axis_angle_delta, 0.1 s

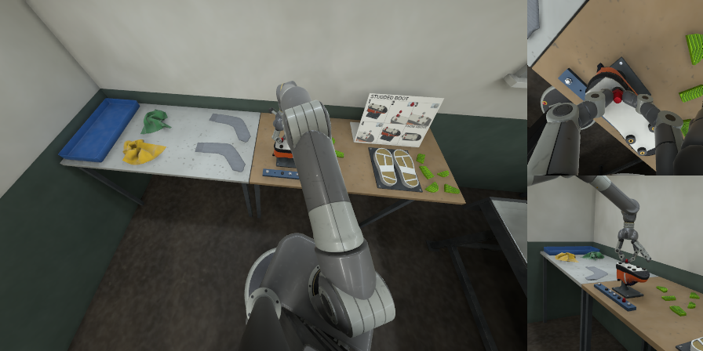R 644 402 177, 0 0 -100, 93 -38 -1, 11, tips 0 -14 176, 30 126 156, 0 20 177, -30 126 155. Camera -2 187 934, 45 23 -87, 45 -89 0

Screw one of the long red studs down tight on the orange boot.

position: 0.4 -0.1 0.0; rotation: -0.02 -0.01 -1.00 26.5; gripper: 0.0; thumb: 0.0 2.0 -0.9; index: 0.0 0.0 0.1; middle: 0.0 -1.9 -0.7
